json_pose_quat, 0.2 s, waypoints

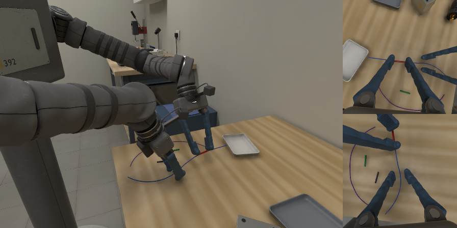R 552 -52 28, 30 29 -91, 69 -73 0, 28. L 624 19 64, 32 -39 -87, -78 -63 0, 33. Camera 639 -516 418, -18 89 -41, 98 19 -2
{"right": {"position": [0.552, -0.052, 0.028], "rotation": [0.081, -0.908, -0.360, -0.199], "gripper": 0.028}, "left": {"position": [0.624, 0.019, 0.064], "rotation": [0.110, 0.870, -0.419, 0.234], "gripper": 0.033}}

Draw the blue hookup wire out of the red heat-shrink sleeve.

{"right": {"position": [0.554, -0.051, 0.023], "rotation": [0.081, -0.907, -0.360, -0.201]}, "left": {"gripper": 0.032}}
